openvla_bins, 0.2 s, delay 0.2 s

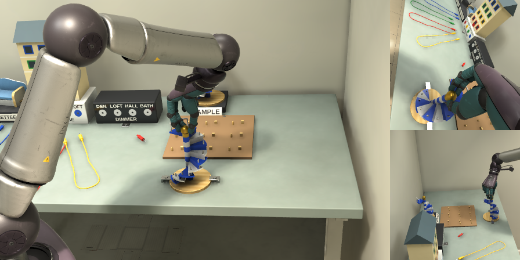R -22 -6 1204, 9 86 49, -75 -27 60, 14, tips 14 32 124, 23 62 125, 6 60 124, -10 40 61, -21 40 55. Base. Camera 1549, -8 -86 -50

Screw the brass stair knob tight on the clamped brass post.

129 129 127 135 193 164 0 128 129 128 128 128 128 128 128 128 128 129 126 127 128 127 128 128 128
